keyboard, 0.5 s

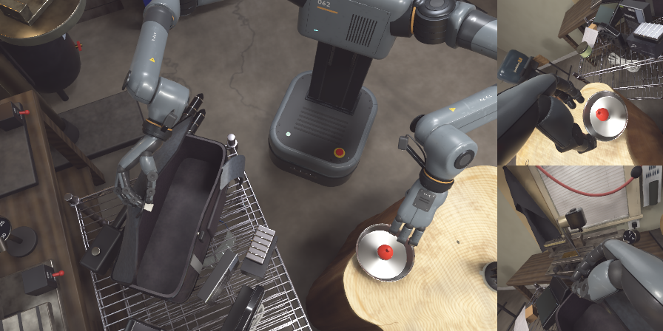R -250 857 284, 21 54 -81, -97 -1 -26, 10, tips 17 41 123, 25 59 124, 6 76 125, -14 63 120. L 330 951 261, 15 99 0, 50 -8 86, 60, tips 17 -8 124, 27 -85 125, 6 -85 124, -16 -85 121. Camera 1219, -3 92 39, 100 3 0

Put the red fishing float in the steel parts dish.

R> d18 f19 s36 i5 j10 x10 ring 0 -1 0
